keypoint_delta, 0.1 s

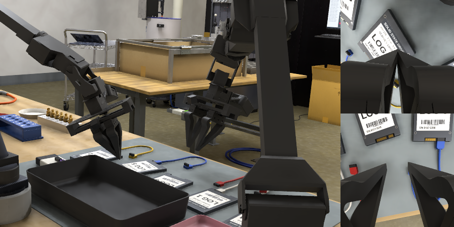R 70 290 991, -31 92 -23, -58 1 82, 28. L -97 319 989, 46 89 -2, -88 45 14, 0. Camera 1206, 1 22 98, 100 -5 0

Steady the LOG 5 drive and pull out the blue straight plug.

R467504525500501503502501505 L500500500
